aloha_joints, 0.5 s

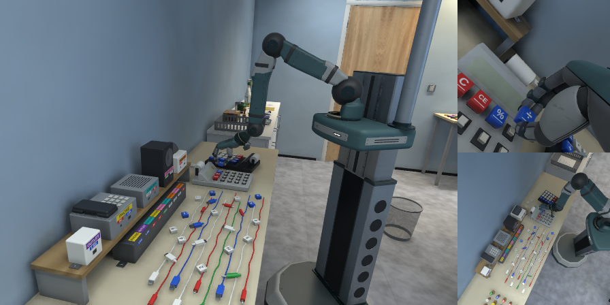R joints 35 56 121 -47 -7, 482 -281 881, 13 -18 -98, 86 -48 20, 19, tips 16 28 124, 24 62 126, 7 62 126. Torso joints 776. Base. Camera 846 963 1373, -29 -90 -32, -96 29 5
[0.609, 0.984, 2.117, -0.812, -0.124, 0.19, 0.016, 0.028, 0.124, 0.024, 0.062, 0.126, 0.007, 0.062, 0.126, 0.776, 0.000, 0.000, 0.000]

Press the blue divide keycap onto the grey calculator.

[0.628, 1.042, 2.085, -0.841, -0.131, 0.04, 0.016, 0.038, 0.122, 0.023, 0.057, 0.124, 0.006, 0.057, 0.124, 0.776, 0.000, 0.000, 0.000]
